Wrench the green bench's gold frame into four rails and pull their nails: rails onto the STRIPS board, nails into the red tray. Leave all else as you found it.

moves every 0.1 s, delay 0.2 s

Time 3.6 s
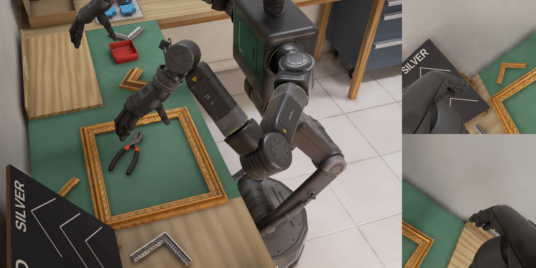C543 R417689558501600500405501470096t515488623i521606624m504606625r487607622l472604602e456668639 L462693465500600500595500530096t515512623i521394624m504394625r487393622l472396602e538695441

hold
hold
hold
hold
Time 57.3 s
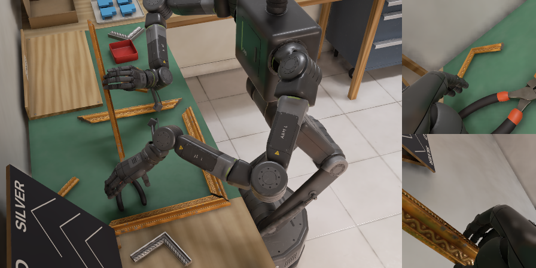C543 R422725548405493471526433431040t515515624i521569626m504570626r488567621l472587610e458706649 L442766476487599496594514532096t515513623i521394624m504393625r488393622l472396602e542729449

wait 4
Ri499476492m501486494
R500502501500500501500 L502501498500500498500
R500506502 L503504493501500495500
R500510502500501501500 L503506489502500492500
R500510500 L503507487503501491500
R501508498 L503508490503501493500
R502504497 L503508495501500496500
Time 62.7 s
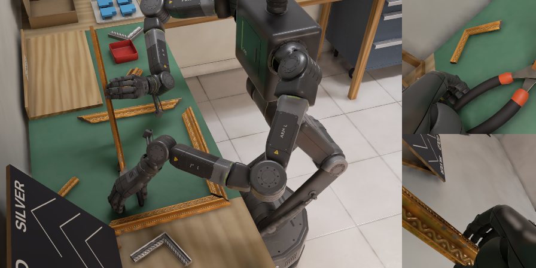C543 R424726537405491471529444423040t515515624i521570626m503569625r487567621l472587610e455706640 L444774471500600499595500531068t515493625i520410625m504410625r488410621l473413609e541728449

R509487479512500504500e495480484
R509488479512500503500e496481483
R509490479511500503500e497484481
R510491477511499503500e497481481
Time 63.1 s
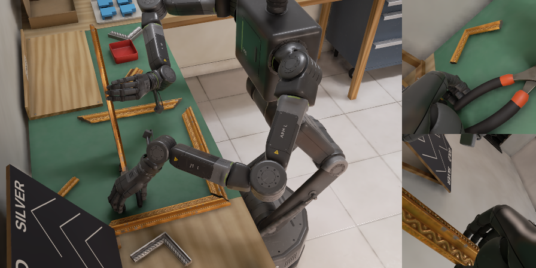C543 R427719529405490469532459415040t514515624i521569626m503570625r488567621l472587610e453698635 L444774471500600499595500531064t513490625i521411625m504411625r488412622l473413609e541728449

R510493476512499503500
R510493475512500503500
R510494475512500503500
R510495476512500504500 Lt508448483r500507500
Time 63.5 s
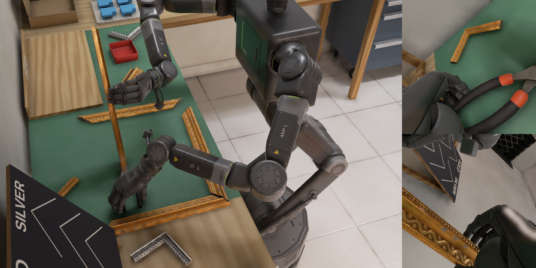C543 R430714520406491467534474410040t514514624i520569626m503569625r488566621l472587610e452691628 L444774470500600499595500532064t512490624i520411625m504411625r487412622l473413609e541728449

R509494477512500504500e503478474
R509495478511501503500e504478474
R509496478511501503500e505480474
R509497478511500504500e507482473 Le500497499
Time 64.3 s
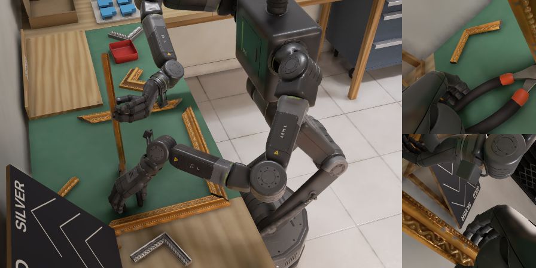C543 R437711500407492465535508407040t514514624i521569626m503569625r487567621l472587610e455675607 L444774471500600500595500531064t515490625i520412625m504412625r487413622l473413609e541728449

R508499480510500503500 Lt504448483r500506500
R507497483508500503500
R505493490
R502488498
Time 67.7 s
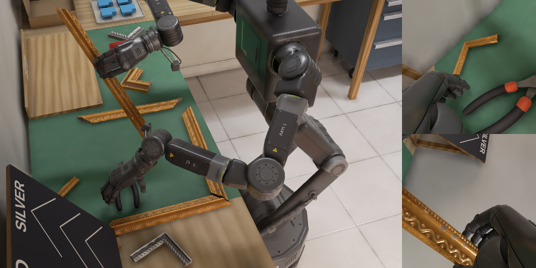C543 R426697532414549515473482406039t516514624i523569626m503569625r487565622l472587610e455668625 L441765472500600500598500522094t515506624i521398625m504397625r488399622l473404606e538724448

R500500504499501498500t501541487m501488496r500496499 L500499503i500503501m500504500r500503500l499499499
Li500503501m500504500
hold
hold
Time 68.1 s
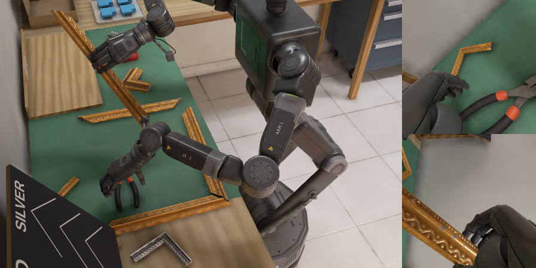C543 R423701542424562518463481409039t516514624i523569626m503569625r487565622l472587610e455671633 L440764477500600499598500522095t516507624i521397625m504397625r488398621l473401605e536725450

hold
Li499499499m500507500r500502500
Lt499502500i497498499m500525494r500518499l500503501
Lt500504500i496496499m501547475r501548484l503533502
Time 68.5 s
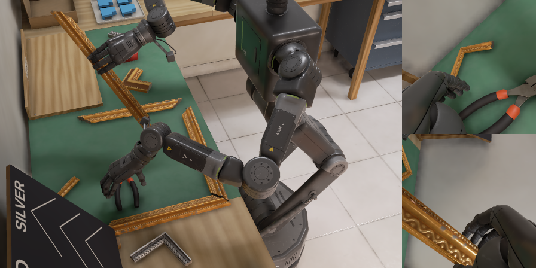C543 R423701541424562519463482409040t516514624i523569626m503569625r487566622l472587610e455671633 L440764476500600500598500521093t516507624i521400626m504399625r488399621l473403606e536725450

Lt500504499i496496499m502546455r502554459l506555481
Lm503527462r502535448l505547457
Rr501495498 Lm501508480r501511465l502521458
Lm500502493l500502477
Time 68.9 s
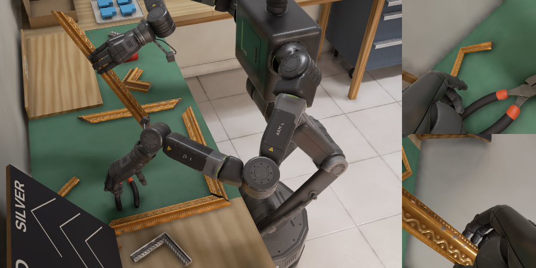C543 R423701541423562519463482409040t516514624i523569626m503569625r487566622l472587610e455671633 L440764476500600500598500521074t515511623i517395624m505448598r489449602l477441606e536725450

Lm500500495r500500497l501500493
R500501504500500499500 L500498502t499493501i499502501r500500498l501499495
R493513520497501492500 L498498511t499487501i499508501
R486525538495503485500e504515541 L496499520t500486500i500511501l500499497
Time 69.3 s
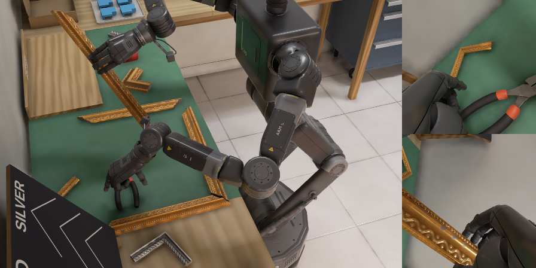C543 R423701542423562519463482409040t516514624i523569626m503569625r488566622l472587610e455671633 L440764476500600500598500521071t515512623i516395624m506457576r490460567l478462564e536725450

R480532550493504481500e508520552 L495499526t500488495i500513498
R481532550493504480500e511521548 L495498526t500489489i500513491
R481532548493504480500e514518547 L495498525t501489484i500513483
R482532546493504481500 L496499524t501491488i501511486
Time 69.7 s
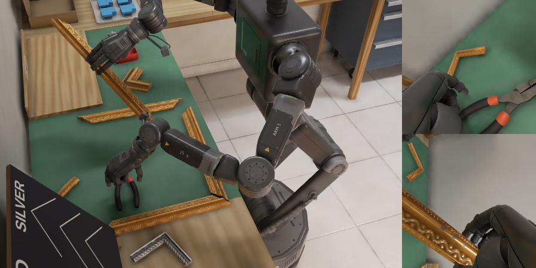C543 R418711554436575517457483411040t516514624i523569626m503569625r488566622l472587610e457676647 L439764483500600500598500521048t515496623i515408625m506456574r490460566l478461560e533726452

R482533547494504480500 L496500524500501500500t501489493i501510492
R481531547494504480500 L495498523t501490497i501510498
R481532547493504481500 L495499524t501495499i501505500
R481534547493504481500 L495499523t501494500i501505500
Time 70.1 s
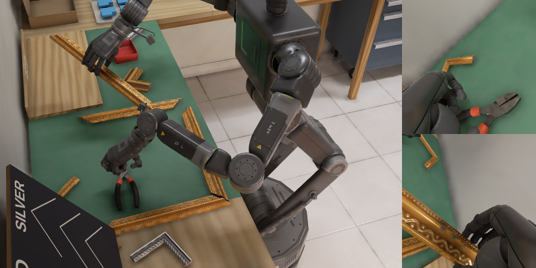C543 R411726574462592511448489415040t516514624i523569626m503569625r488566622l472587610e464684665 L436764493500600500598500521026t516482608i516425608m506456574r490460566l478461560e527728457

R481534547494504481500 L496501520t500499500i501503499
R482531543494504482500 L497503515t500493497i502511495m500500498r500500498l501500498
R490518526496502489500 L499506509t500500499i500502500m500501500r500500501l501500500
R498505508 L501508503t500499499i500502500r500500501
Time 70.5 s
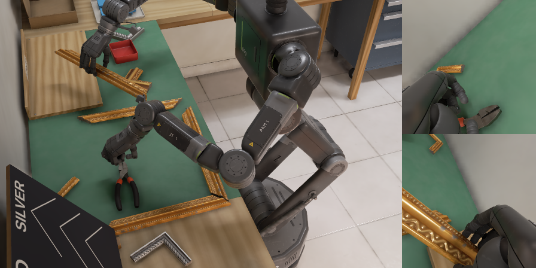C543 R404741594489599503441496419040t516514624i523569626m503569625r488566622l472587610e470691674 L434764503500600499598500521015t517474607i518432607m506456574r490460566l478461560e522730462

L502505499t501489497i501509497m500500498r500500499l500500499
Lt500500501i500500501m500499500r501500500l500500501
Li499495503r500500501l500500501
Li499493503m500500502r500500501l500500501
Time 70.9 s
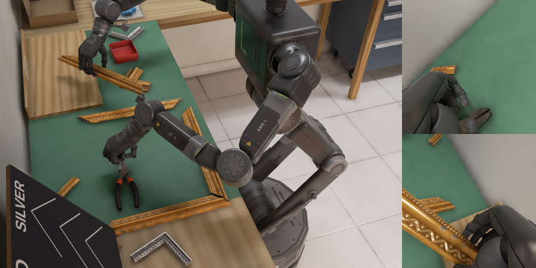C543 R401746601499600499439499421040t516514624i523569626m503569625r488566622l472587610e471693675 L434767505500600499598500521006t517469605i518439605m506457573r490460566l479461559e521732464

Lt500502501
hold
R502498498e499496499
R502498497 L501498498
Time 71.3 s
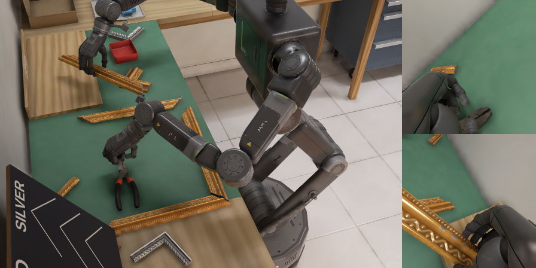C543 R401746601499600500439499421040t516514624i523569626m503569625r488566622l472587610e471693675 L434767505500600499598500521011t517472606i518435608m506456574r490460566l479461560e521732464

hold
L501499498
hold
hold
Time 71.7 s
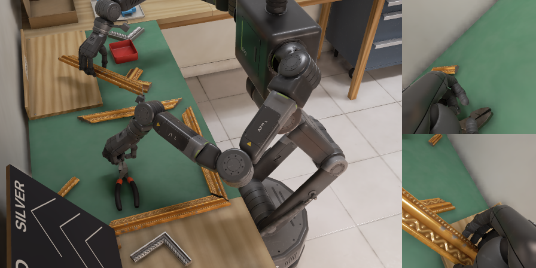C543 R402746600499600500439499421040t516514624i523569626m503569625r488566622l472587610e470692675 L433767505500600499598500521011t517472607i518435608m506457574r490460566l479461560e521731464

L501505499
L501511499501499501500e502502500
L501514500
R501498499500500499500 L502512499
L502508500
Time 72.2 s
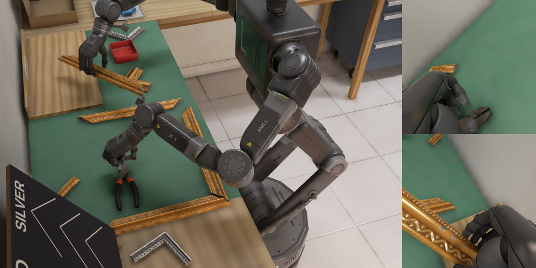C543 R402746600499600500439499421040t516514624i523569626m503569625r488566622l472587610e470692675 L433769505500600500598500521011t517472607i518435608m506457574r490460566l479461560e522732464

L501502500500500500500
hold
hold
Lt500497500i500503500
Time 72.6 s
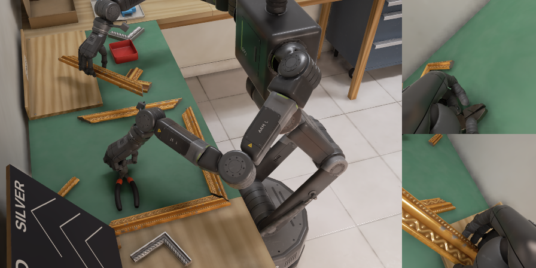C543 R401746600500600500439500421040t516514624i523569626m503569625r488566622l472587610e470692675 L433773505500600500598500522011t517472607i518435608m506457574r490460566l479461560e523733464

Rt500541487i497477493m501488496 Lt500495500i500505500
Li500505500
Lt500497500i500505500
Li500505500
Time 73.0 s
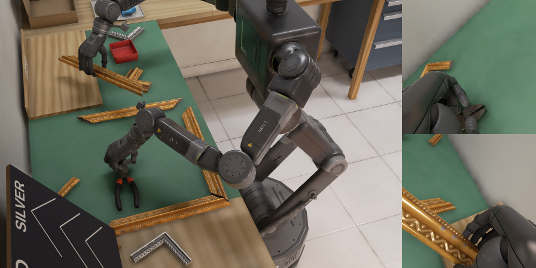C543 R402746600500600500439500421040t515515624i521569627m504569625r488566622l472587610e470692675 L433773505500600500598500522006t517468607i518438608m506457574r490460566l479461560e522733464

Lt500498500i501505500
Lt500498500i501505500
Lt500497500i501505500
Lt500497500i500504500
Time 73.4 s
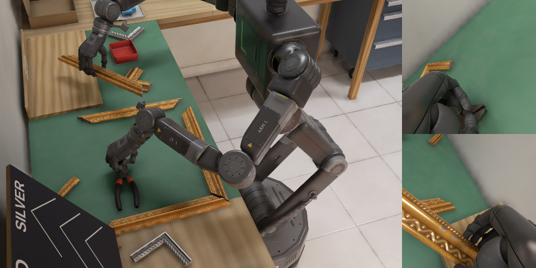C543 R402746600500600500439500421040t515515624i521569627m504569625r488566622l472587610e470692675 L433773505500600500598500522000t517465607i519444608m506457574r490460566l479461560e522733464

Lt500497499i500503499
Lt500497499
Lt500496500
Lt501499499i501503498m500500499r500500499l500500499
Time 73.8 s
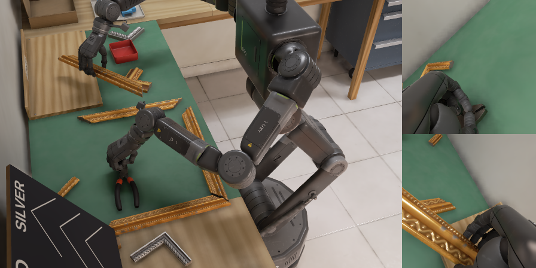C543 R402746600500600500439500421040t515515624i521569627m504569625r488566622l472587610e470692675 L433773505500600500598500522000t517462606i519448608m506457574r490460566l479461560e522733464

Lt501499499m500500497r500500497l500500497
Lm500500497
L501498499t500498499i500503499m500500497r500500497l501500497
L501496499m500500497r500500497l501499498
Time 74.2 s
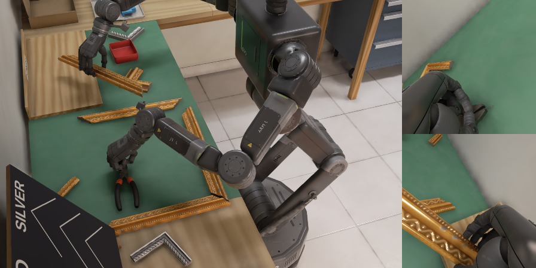C543 R402746600500600500439500421040t515515624i521569627m504569625r488566622l472587610e470692675 L433773505500600500598500522000t518461606i520449607m506457572r490460564l478461558e522733464

L501493499t500497499m500500497l501499498
L501491499i501503498m500500497r500499498l500499498
L501491500t500498499i500502499m500500497r500499498l500500498
L501490500m500499499l500500499
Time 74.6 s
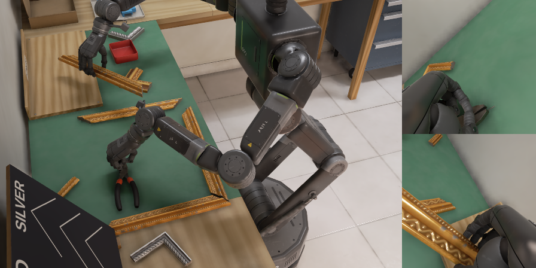C543 R402746600500600500439500421040t515515624i521569627m504569625r488566622l472587610e470692675 L433771505500600500598500522000t517461606i519450608m506457568r490460561l479460555e522733464

L502488500r500499500
L502483499m500500501l500500501
L501481499i500501499
L501487499m500500501
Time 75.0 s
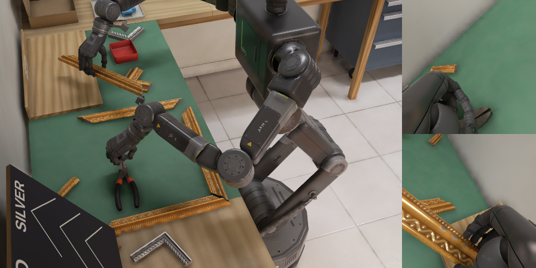C543 R402746600500600500439500421040t515515624i521569627m504569625r488566622l472587610e470692675 L434767505500600500598500522000t517461606i519450608m506456567r490459560l479460554e521731463

L501495500t500499499
hold
hold
R492499486501507501500 L513498497500510500500
R481500472502513502500 L526496495500520500500
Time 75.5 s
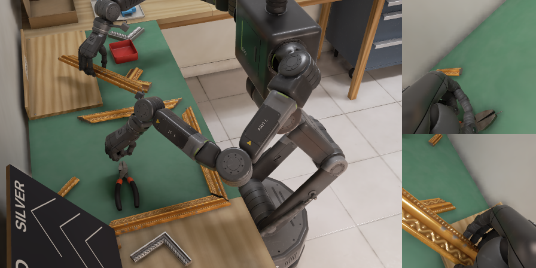C543 R402746600500600500439500421040t515515624i521569627m504569625r488566622l472587610e470692675 L433763505500600500598500522000t517461606i519449608m507456568r490458560l478460555e520730463

R476500463502516503500 L532495493500524500500t500498499i500502499
R476500463502516503500 L531495493500524500500
R476501465502516502500 L530495495500524500500
R476501466502517502500 L531495496501524500500
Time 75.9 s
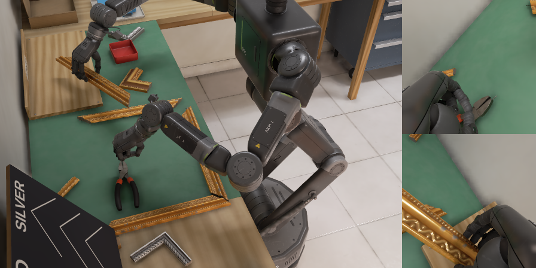C543 R395747591498600502428500430040t515515624i521569627m504569625r488566622l472587610e464692666 L442762503500600500600500499000t517461606i519449607m507456568r490458560l478460555e529728456

R476500467502517503500e483497453 L531495496501524500500
R476500466502516503500e486496449 L531495495500524500500e525484483
R475500466502516503500 L531495494500524500500
R477500468502515502500 L528495495500522500500
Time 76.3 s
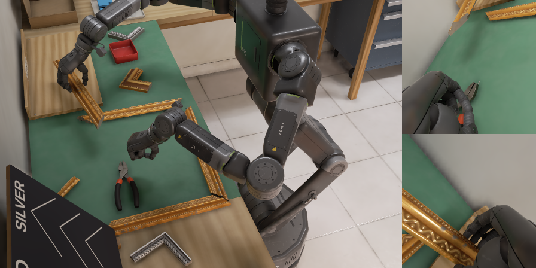C543 R384748577497600505414500449040t515515624i521569627m504569625r488566622l472587610e456691648 L454760501500600500594501465000t517461606i519449607m507456568r490458560l478460555e540724447

R486501480502510502500 L518497498500514499500
R495499493 L507498500
L501498501500501500500
hold
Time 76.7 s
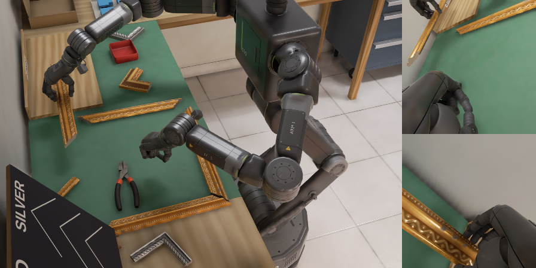C543 R375749564496600509406499467040t515515624i521569627m504569625r488566622l472587610e452691628 L465759499500600500579500439000t517461606i519449607m507456568r490458560l478460555e549718442

hold
hold
hold
R501499500 L501500501
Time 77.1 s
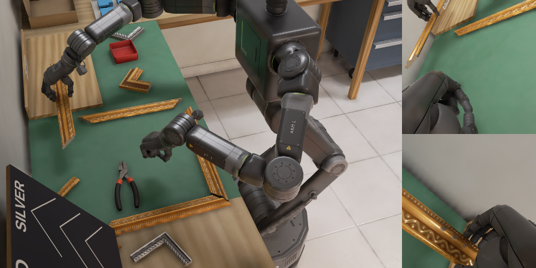C543 R375749565495599509405498468040t515515624i521569627m504569625r488566622l472587610e452691627 L465759499499600500579501438000t517461606i519449607m507456568r490458560l478460555e549718442

hold
hold
hold
B501498500
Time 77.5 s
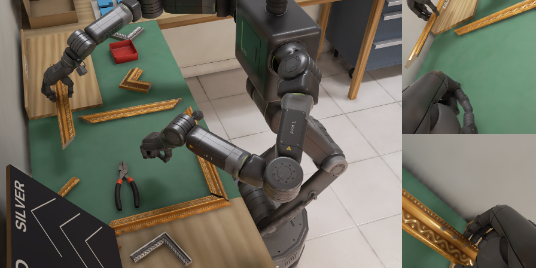C543 R375749564495599509405498468040t515515624i521569627m504569625r488566622l472587610e452691627 L465759499500600500579500439000t517461606i519449607m507456568r490458560l478460555e549718442

B502490500
B503480500
B504469500
B506459500
B508451500
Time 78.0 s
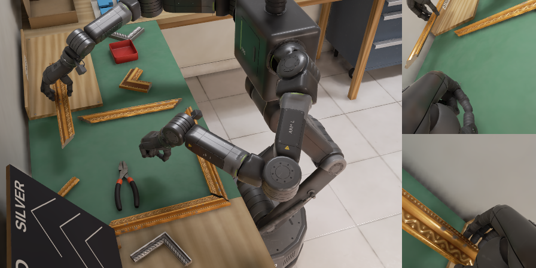C543 R373749567495599510406498467040t515515624i521569627m504569625r488566622l472587610e450691631 L463759501499600501579501439000t517461606i519449607m507456568r490458560l478460555e547718446

L500499502 B509445500
B510441500
B510438500
B510436500
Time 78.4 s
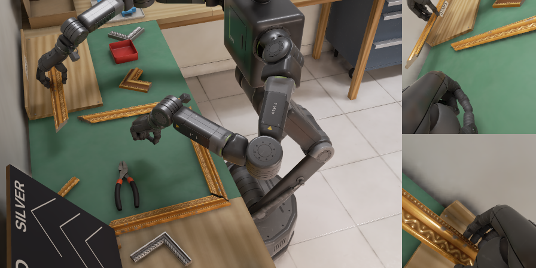C543 R363749587495599509405498468040t515515624i521569627m504569625r488566622l472587610e441691650 L454759521500600500579500439000t517461606i519449607m507456568r490458560l478460555e537718465

B510437500
B510439500
B509442500
B508448500
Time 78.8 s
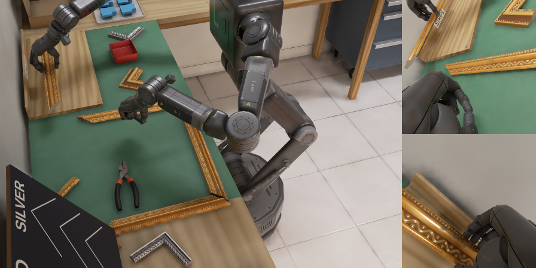C543 R351749611495599509405498467040t515515624i521569627m504569625r488566622l472587610e429691674 L441759546500600500579500439000t517461606i519449607m507456568r490458560l478460555e526718489

Rt502541487m501489497r500494498 B507456500
B506465500
R502497497500500500500 B504475500
B502485500
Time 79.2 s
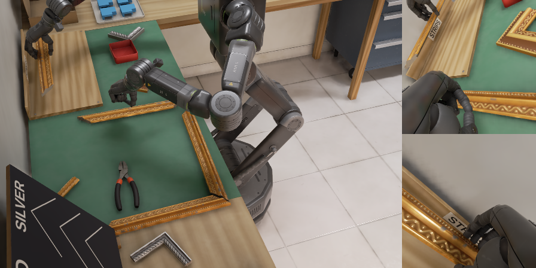C543 R341749633495599509405498468040t515515624i520569627m504569626r487566622l472587610e419691695 L431759567500600500579500439000t517461606i519449607m507456568r490458560l478460555e515718510

hold
hold
hold
R501499501
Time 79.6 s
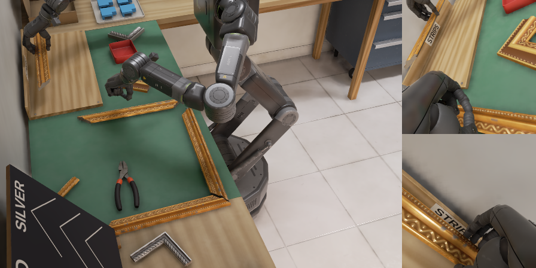C543 R337749639495599509405498467040t515515624i520569627m504569626r487566622l472587610e415691702 L428759574500600500579500439000t517461606i519449607m507456568r490458560l478460555e512718517

hold
hold
hold
hold
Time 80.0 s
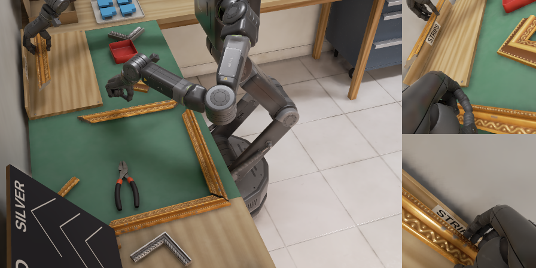C543 R338749638495599509405498467040t515515624i520569627m504569626r487566622l472587610e415691701 L428759573500600500579500439000t517461606i519449607m507456568r490458560l478460555e512718517

hold
R500512502
R499526504
R499533505
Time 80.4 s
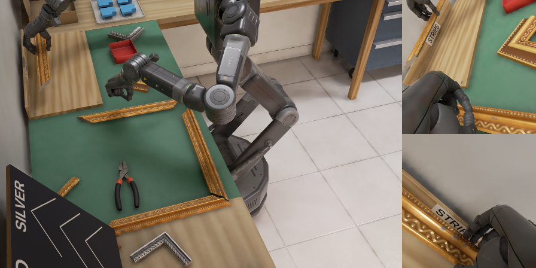C543 R338749639495599509405498468040t515515624i520569627m504569626r487566622l472587610e415691702 L428759573500600500579500439000t517461606i519449607m507456568r490458560l478460555e512718517

R499529504
R500525503
R501520502
R501515501500501500500
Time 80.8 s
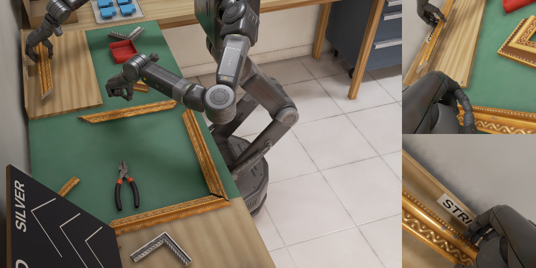C543 R337761640495599509405498468040t515515624i520569627m504569626r487566622l472587610e416698701 L428759573500600500579500439000t517461606i519449607m507456568r490458560l478460555e512718517

R501511501
R501505500
hold
hold
